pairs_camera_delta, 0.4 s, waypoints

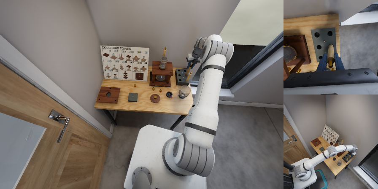R 418 -237 944, 0 52 85, 100 7 -4, 22. Camera 844, 0 -52 -86

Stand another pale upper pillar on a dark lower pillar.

position x=-101 y=-41 z=-124 rotation rx=-0.1 ry=-0.1 rz=+0.0 grip=-5
